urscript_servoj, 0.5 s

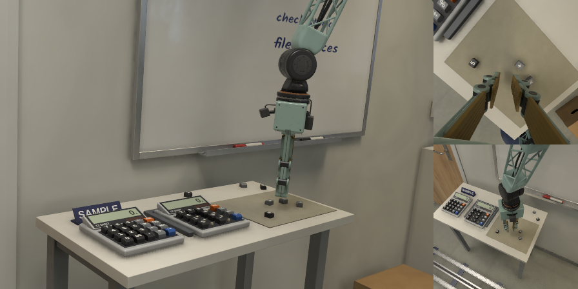R joints 32 43 116 1 20 21, 618 -365 868, 2 0 -100, -81 -59 -1, 28. Torso joints 152. Base. Camera 1763 560 1248, -68 -71 -19, -73 68 8
servoj([0.5586, 0.7427, 2.0271, 0.0177, 0.3533, 0.3638])
rq_move(215)
set_torso([0.152])
set_base([0.000, 0.000, 0.0000])

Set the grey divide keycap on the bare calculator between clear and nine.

servoj([0.6005, 0.7366, 2.1599, -0.0105, 0.2487, 0.1900])
set_base([0.000, 0.000, -0.0001])
